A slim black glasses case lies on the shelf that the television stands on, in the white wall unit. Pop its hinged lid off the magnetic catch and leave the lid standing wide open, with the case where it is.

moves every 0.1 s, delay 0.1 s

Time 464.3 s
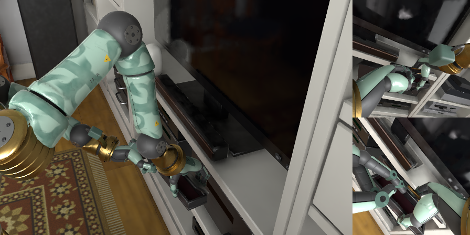C534 R507644393498600499586502552044t514510605i518567605m504567605e476549383 L488637394552537423420491441000t528435580i524408602m504466554e400592414

Rt501523496 L498497501
hold
Rt500522496 L497500499
Ri500486498 L496501498
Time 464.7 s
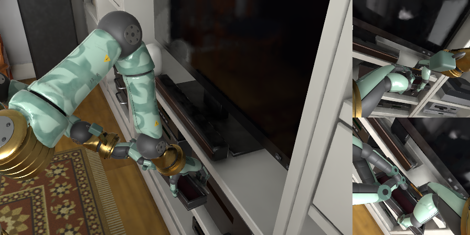C534 R507644393498600499586502552044t514510605i517567605m504567605e476549383 L488635395552537423420491441000t528435580i524408602m504466554e400590414

L495502497
Ri500487498 L494503496
L493503496
L494502496
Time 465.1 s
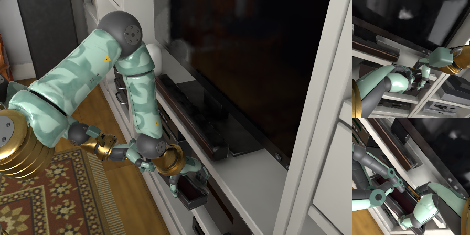C534 R507644393498600499586502552044t513510604i518567605m504567605e476549383 L487636394552537423420491441000t528435580i524408602m504466554e399591415

hold
hold
hold
L495500499
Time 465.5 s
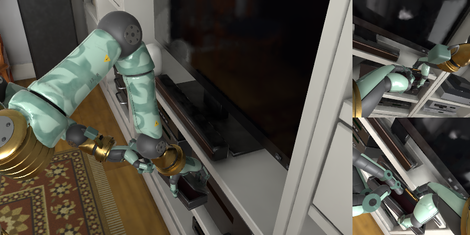C534 R507644393499600499585502552044t513510604i518567605m504567605e476549383 L486637394552537423420491441000t528435580i524408602m504466554e398593416

L490500499
R500500499 L483500499e484503513
R501500498 L478499499e476508515
R502499498500501500500 L476497497e476507514
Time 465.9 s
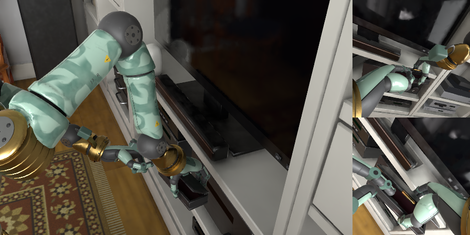C534 R507644393498600499585502552044t513510604i518567605m504567605e477549383 L481637394553537423420491441000t528435580i524408602m504466554e393594419

R504499498 L476496496e482490515
R506499497501501500500 L474495496
R509499496501502500500 L470493498
R511499497500502499500 L466491499
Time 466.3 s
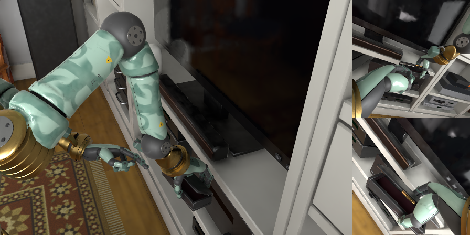C534 R510644392498600499586502550044t513510604i518567605m504567605e478549381 L470635394553537424420491440000t528435580i524408602m504466554e385592426

R514499498500503499500 L465491498
R517499498500503500500 L470492498
R520498500500503500500 L480494498
R523498502500503500500 L488497498
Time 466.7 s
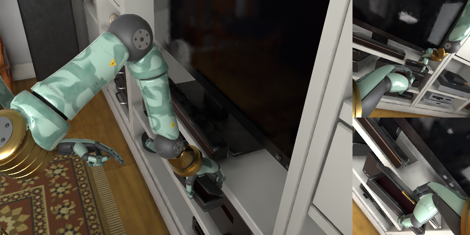C534 R516643391498600499588502547044t513510604i518567605m504567605e481549378 L458631394553537424420491440000t528435580i524408602m504466554e377583432

R525499504500503500500
R526500505500503499500
R526500506501503499500 L499500499
R525500507
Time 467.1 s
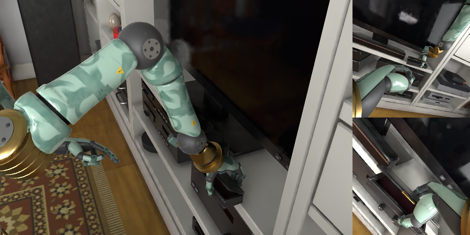C534 R529643393498600499590502543044t513510604i518567605m504567605e485551375 L455630393553537423420491441000t528435580i524408602m504466554e375582433

R524502508500502500500
R522505507500503499500
R518506506
R513506505
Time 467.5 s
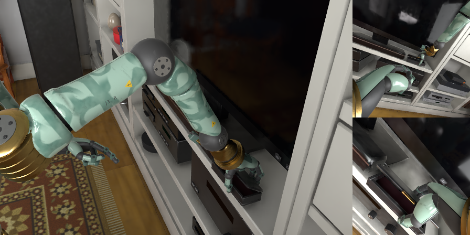C534 R540645396498600499592502539044t513510604i518567605m504567605e490557373 L455630393552537423420491441000t528435580i524408602m504466554e375581433

R508506504501501500500
R504505502
R501504500
R499502499
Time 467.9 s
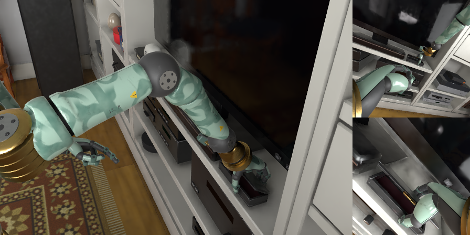C534 R544647398498600500592502539044t513510604i518567605m504567605e492562372 L455630393552537423420491441000t528435580i524408602m504466554e375581433

hold
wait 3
L500501500
hold
hold
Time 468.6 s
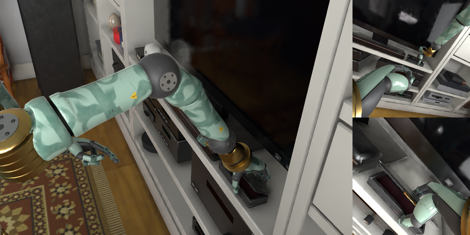C534 R544648398498600500592502539044t513510604i518567605m504567605e492562372 L455630393552537423420491441000t528435580i524408602m504466554e375582433

R499501500t501517498i499489499m500494499
Rt500507500i500496500m500498500
Rt500499500i500501500m500501500
Rt500498500i500502500m500502500
Rt500497500i500503500m500503500
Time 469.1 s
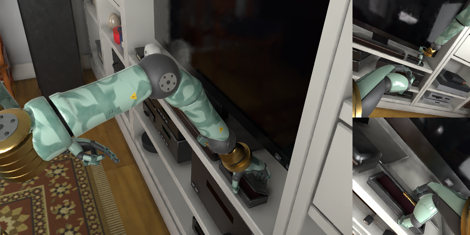C534 R544648398498600500592501539048t513508605i518569606m504568606e492563372 L455630393552537423420491441000t528435580i524408602m504466554e375582433

Rt500497500i500504500m500504500
Rt500490500i500511500m500511500
Rt500488500i500513500m500513500 L499501500
Rt500491500m500513500
Rm500509499
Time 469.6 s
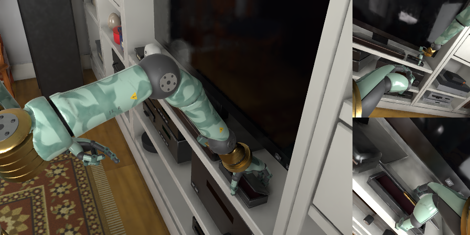C534 R544648398498600500592502539067t513499605i518579606m504578606e492563372 L455630394552537423420491441000t528435580i524408602m504466554e375582433

Rm500502500
R498501499m500499500
Rt500501500i500499500
Rm500498500
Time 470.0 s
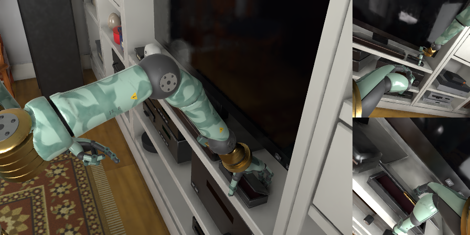C534 R544648398498600500592502539077t513495605i518584606m504585605e492563372 L455630394552537423420491441000t528435580i524408602m504466554e375582433

Rm500498500
R499500499m500497500
R500499499500500499500
R500497500502500495500
R500494500504500490500m499500500
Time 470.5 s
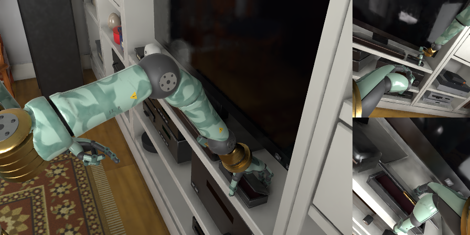C534 R544648398500600500592500539074t513496605i518582606m504582605e492563372 L455630394552537423420491441000t528435580i524408602m504466554e375582433

R498492500505500487500m500501500
R496491499506500486500m500501500
R494490497506500486500
R493490497506500487500
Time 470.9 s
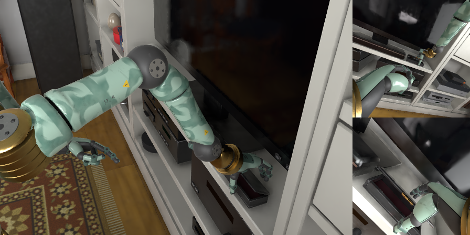C534 R544644398517598507591482538074t513496605i518582606m504583605e487561378 L455630394552537423420491441000t528435580i524408602m504466554e375582433

R495493498503500491500
R498498499501500497500
hold
hold
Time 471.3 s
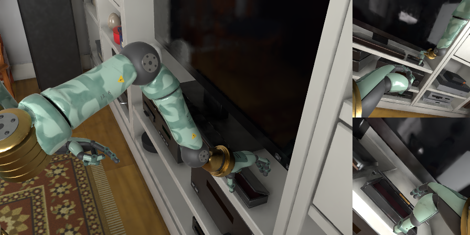C534 R543641397529595512587468537074t513496605i518582606m504583605e484561382 L455630394552537423420491441000t528435580i524408602m504466554e375582433

R491496497502500494500t500502500i500498500m500497500
R484491494505500488500t500504500i500496500m500495500
R481490493506500487500t500504500
R481491493506500487500t500504500i500497500m500495500
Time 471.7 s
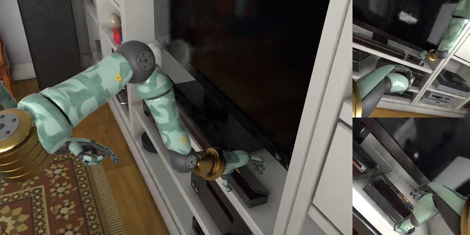C534 R539638396540590517583457535068t513499605i518579606m504579605e482562384 L455630394552537423420491441000t528435580i524408602m504466554e375582433

R481492492506500486500t500504500i500497500m500495500
R482494493506500486500i500497500m500495500
R483499494506500487500t500503500i500497500m500495500
R484506494506500487500t500503500i500497500m500495500
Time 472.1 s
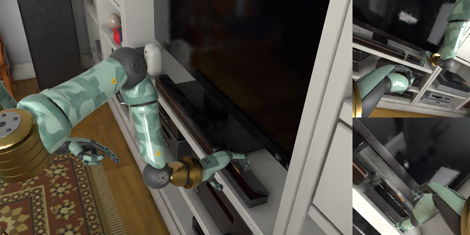C534 R531635393558578524572437530059t513503605i518576606m504574605e478566388 L455630394552537423420491441000t528435580i524408602m504466554e375582433

R486513495506500486500t500504500i500497500m500495500
R489516496506500486500i500497500m500495500
R493514498506500487500t500503500i500496500m500495500
R497510499505500488500t500503500m500495500
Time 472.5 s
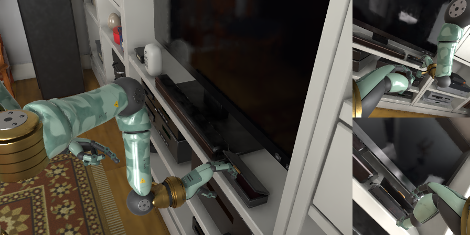C534 R527639392571564530559423524052t513506605i518573606m504569605e476581389 L455630394552537423420491441000t528435580i524408602m504466554e375582433

R501505499503500491500t500504500i500496500m500495500
R503500499502500495500i500496500m500495500
R503499499502500497500t500504500i500496500m500495500
R503499499501500497500t500504500i500495500m500495500
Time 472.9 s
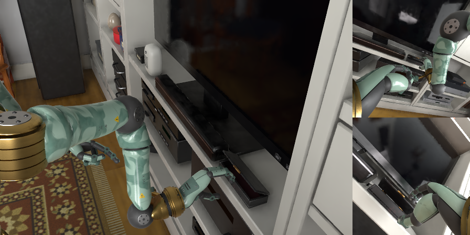C534 R528641391579551533547414520042t513510605i517568606m504562605e476590387 L455630394552537423420491441000t528435580i524408602m504466554e375582433

R504499499501500497500t500504500i500495500m500495500
R504499499501500497500t500505500i500494500m500495500
R504499499501500496500t500505500i500494500m500495500
R504499499502500496500t500505500i500494500m500495500
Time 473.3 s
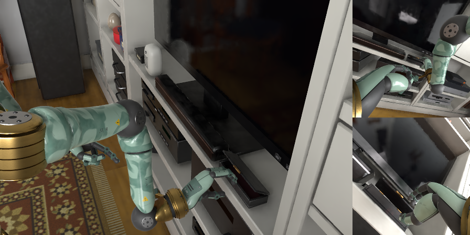C534 R530640391582547534543412518031t513515605i517562606m504556605e476592386 L455630394552537423420491441000t528435580i524408602m504466554e375582433

R503500499502500497500t500505500i500493500m500495500
R502501499501500497500t500506500i500493500m500495500
R501501499501500497500t500506500i500493500m500495500
R501502499502500497500t500506500i500493500m500495500
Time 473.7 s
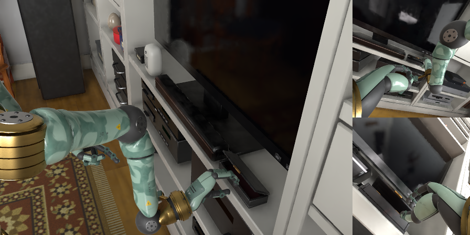C534 R531639391584542535539409516018t513521605i517554606m504550606e477594384 L455630394552537423420491441000t528435580i524408602m504466554e375582433

R500502499502500497500t500506500i500493500m500494500
R499502499501500497500t500506500i500493500m500494500
Rt500506499i500493499
R499501500t500506499
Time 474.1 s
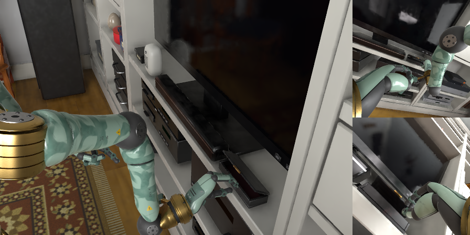C534 R532640391586538535535407514006t513527605i517547606m504544606e477597383 L455630394552537423420491441000t528435580i524408602m504466554e375582433

Rt499506499
Rt499504500
Rt500504500
R502501501t500504500
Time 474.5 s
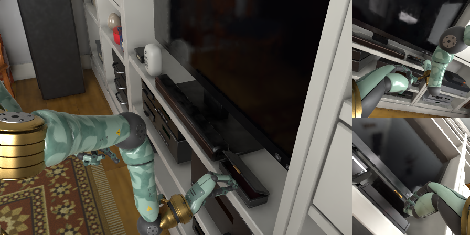C534 R532640391586538535535407514000t512533604i518542605m504542606e477597383 L455630394552537423420491441000t528435580i524408602m504466554e375582433

R506502503t500503499i500497499m500499499
R509502504t501504499i500496499
R510502504
R510502503
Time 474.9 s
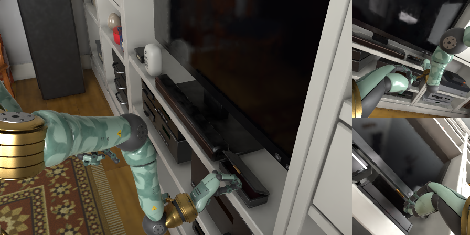C534 R535641392586538535535407514000t513534604i518542606m504541605e477597382 L455630394552537423420491441000t528435580i524408602m504466554e375582433

R509503503
R505504502
R502504501
hold
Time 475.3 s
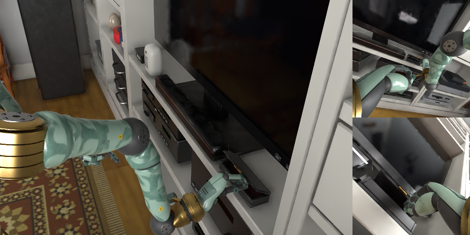C534 R539642393586537536535407514000t513534605i518542605m504541605e478599381 L455630394552537423420491441000t528435580i524408602m504466554e375582433

Rt501510496i499493497m500497498
R500502500t502516493i498488495m500494497
Rt502518492i498487494
hold
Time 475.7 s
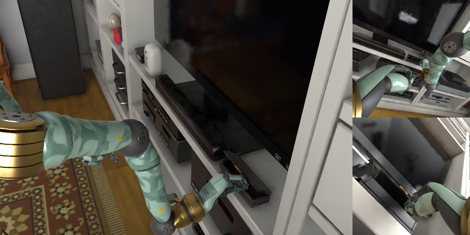C534 R539642394586538536535407514000t512537604i516543605m503540604e478599380 L455630394552537423420491441000t528435580i524408602m504466554e375582433

hold
R499498499501498498500
R498497499501497498500t502507497i497495498m501498499
R500498500501498498500t501501500i498499500m501500500
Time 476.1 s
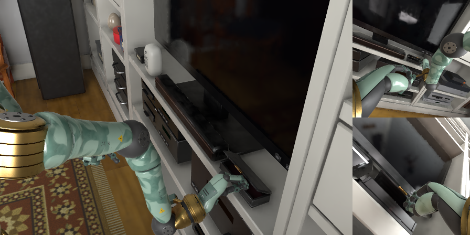C534 R539642393585536537533407515000t512539603i520539604m503540604e478600380 L455630394552537423420491441000t528435580i524408602m504466554e375582433

R502500501501498498500t501498500i499501500m500501500
R502501501t501501499i500498499m499500500
R502502500t501502499
R501503500
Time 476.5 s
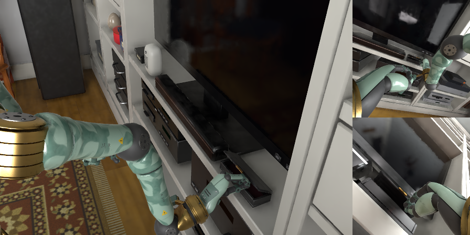C534 R540642394585534540531406514000t511535604i518540605m503541605e478601379 L455630394552537423420491441000t528435580i524408602m504466554e375582433

R499504500i500501500m500499500
Rt502505498i500498499m501498499
Rt503512495i499494497m501496498
Rt503517493i498490495m501494497
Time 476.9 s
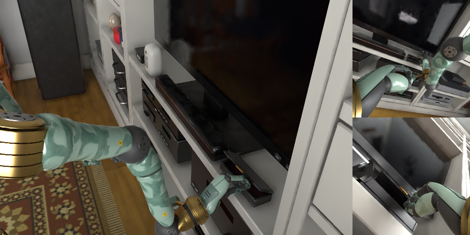C534 R540642394585534540531406514000t511536603i519540605m503541605e478602378 L455630394552537423420491441000t528435580i524408602m504466554e375582433

hold
Rt504516494
R500499499498499503500t504508497i500501500m501499498
R501499500497499507500t503495500i501510502m500508500
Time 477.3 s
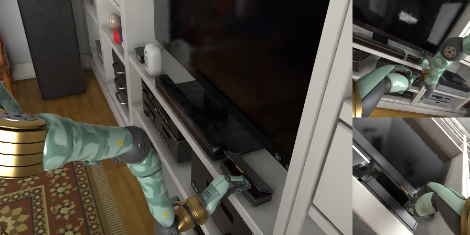C534 R540643394585535540532406515000t510538603i517537603m503541605e478602378 L455630394552537423420491441000t528435580i524408602m504466554e375582433

R502499501496499509500t502486501i502516502m499513501
R502498502494499511500t501485501i502514501m499510500
R502497502494499511500t501487502i500510500m500507500
R503498502495499510500t501487503
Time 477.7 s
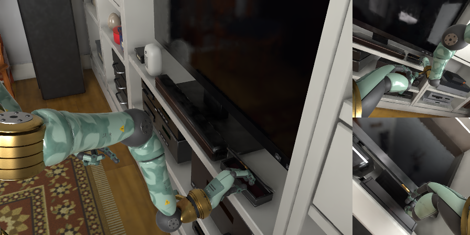C534 R541642394578550538545414522007t511532602i519552606m503553605e480594382 L455630394553537423420491441000t528435580i524408602m504466554e375582433

R504499501495498510500t501488503 L500501499
R504499501496498509500t502488503i499500500
R503500501497500506500t502488502
R502501501498500503500t502489502
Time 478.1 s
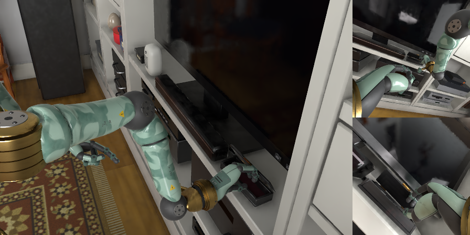C534 R542641395569563536556422528014t513527604i518555605m503554605e481586384 L455630393553537423420491441000t528435580i524408602m504466554e375582433

Rt501489502
R500503501
hold
Rt501489502
R500503501499500501500t501484501i500505500m500505500
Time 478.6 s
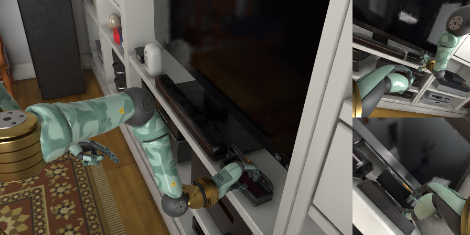C534 R542640395568564535557423529016t513526604i518554605m503555605e481584384 L455630393552537423420491441000t528435580i524408602m504466554e375582433

R501503502499500503500t502473500i500513500m500513500
R502502502498500504500t502466498i500516500m500516500e497493504
R502502502497500505500t503465498
R502503503497500506500t503464497
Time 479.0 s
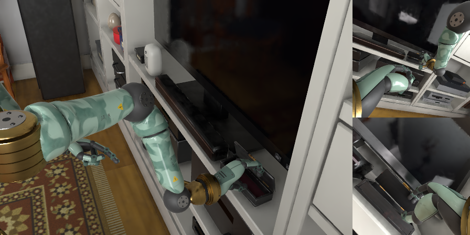C534 R543639395565568534560427531035t512520604i518567605m503567605e481582385 L455630393553537423420491441000t528435580i524408602m504466554e375582433

R502505502497500506500t503466496
R503506502497500506500t503466495
R504507503497500506500t503476497i500499500
R505508502497500505500t501498500i500494500m500497500
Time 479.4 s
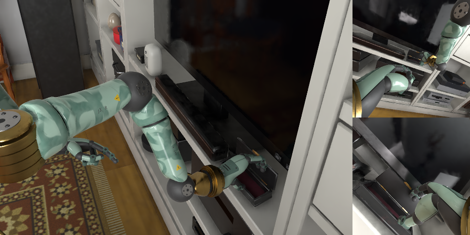C534 R544638396559575530567434534056t513502605i518571605m503571605e481577386 L454630393553537423420491441000t528435580i524408602m504466554e375582433

R505501501498500503500t499525500i500490499m500495499
R501497500498500503500t499531500i500489499m500494499
R500496500498500503500t499500500i500503500m500502500
R501497501499500503500t499494500i500509501m500505501
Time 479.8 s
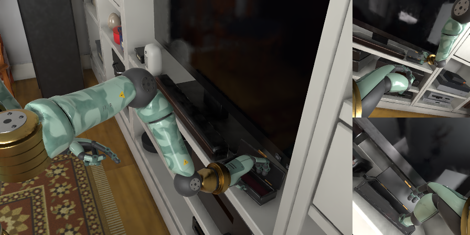C534 R546640397554579527571439536034t513517604i518561605m503566604e482575386 L455630393552537423420491441000t528435580i524408602m504466554e375582433

R502499501499500503500m500505501 L499501500
R502500501
hold
hold
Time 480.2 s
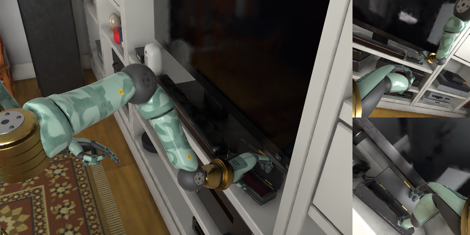C534 R547639397551582526573442537050t512508604i518570606m503571605e482573385 L455630394552537423420491441000t528435580i524408602m504466554e375582433

hold
R496501498t500506500i500496500m500495500
R493502497
R492502497i500496500m500495500
R490502498500501500500t500504500i500495500m500495500
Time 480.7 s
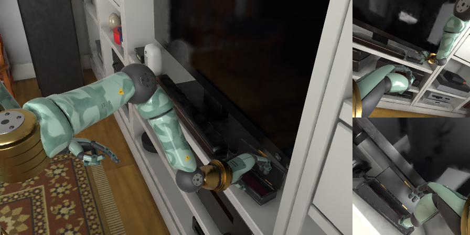C534 R545639397552582526573442537044t512511605i518568606m503568605e482573385 L455630394552537423420491441000t528435580i524408602m504466554e375582433

R489502500500502499500t500504500i500495500m500495500
R488502501501502499500t500504500i500494500m500495500
R488503502501502498500t500504500i500494500m500495500
R489503504501503498500t500504500i500494500m500495500
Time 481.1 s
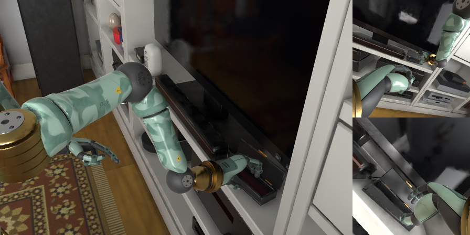C534 R541640397553581526573441535034t513516605i518562606m503562605e480573387 L455630394552537423420491441000t528435580i524408602m504466554e375582433

R489503505501503498500t500504500i500494500m500495500
R490503506501503498500t500504500i500494500m500495500
R491504507501503498500t500504500i500493500m500494500
R491505506501503498500t500505500i500493500m500494500
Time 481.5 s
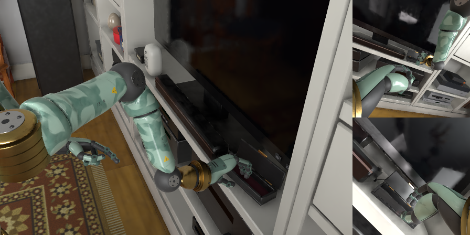C534 R537641399556579524572439531023t513520605i518555606m503556605e476574390 L455630394552537423420491441000t528435580i524408602m504466554e375582433

R492505505500502498500t500505500i500494500m500494500
R493505505500502499500t500505500m500495500
R494506504501502499500t500505500
R495507503t500505500
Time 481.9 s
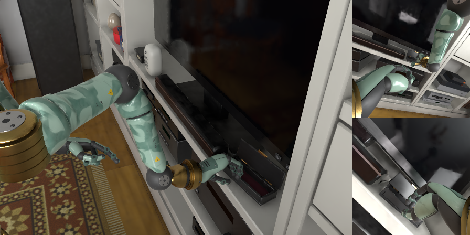C534 R534643401559577523572437528012t513525605i518549606m503550606e473576391 L455630394552537423420491441000t528435580i524408602m504466554e375582433

R496506502t500502500
R497505501t500505498i500496498m500498499
R501504501t500502500i500500499m500499500
R504503501
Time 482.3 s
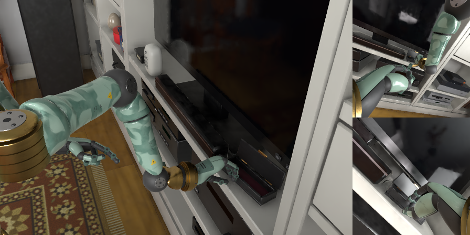C534 R532646403560577522572436527005t513530604i518547605m503547605e472579392 L455630394552537423420491441000t528435580i524408602m504466554e375582433

R506501502i500502501
R507500503500501499500
R508500503
R510500503
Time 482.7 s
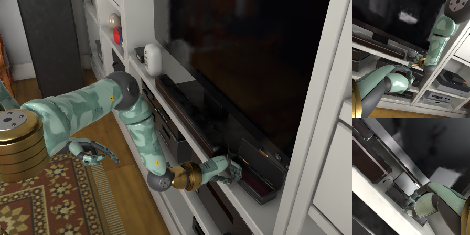C534 R535646404560577522572436527003t513531605i518547605m503547606e473580391 L455630394552537423420491441000t528435580i524408602m504466554e375582433

R512500504
R514500505
R514501505m500501500
R513500505
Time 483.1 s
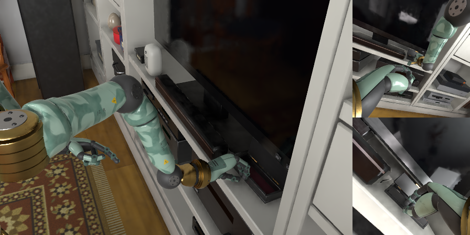C534 R541646406561576522572436526003t513531605i518547605m503546605e476581389 L455630394552537423420491441000t528435580i524408602m504466554e375582433

R513500504
R512500504
R508500503
R505500502
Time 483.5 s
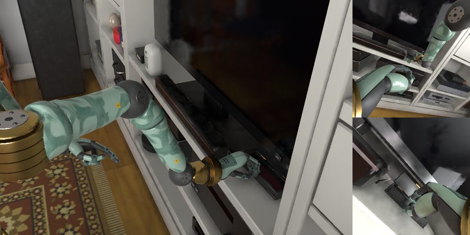C534 R547646408561577522572436526003t513531605i518547605m503547605e478582387 L455630394552537423420491441000t528435580i524408602m504466554e375582433

hold
hold
hold
R496499498t500492500i500508500m500508500
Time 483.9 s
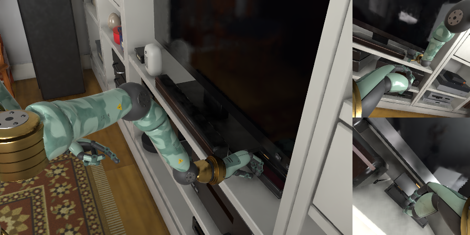C534 R549646409561576522572436526003t513531605i518547605m503547605e479583387 L455630394552537423420491441000t528435580i524408602m504466554e375582433

R492497497t500484500i500517500m500517500
R487494495t500477500i500522500m500520500
R482492493t500473500i500527500m500521501
R479489491500499502500t500472498i500526499m500524501
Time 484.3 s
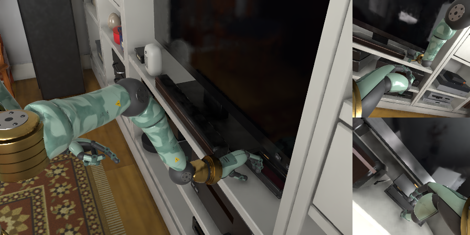C534 R546645407561576522572436526030t513518605i518561606m503561605e477580388 L455630394552537423420491441000t528435580i524408602m504466554e375582433

R477486490499499504500t500473496i500519498m500522499
R477481488497499506500t500480495i500511498
R476477487496499508500t500494499
R475474486496499510500t500501501m500503500
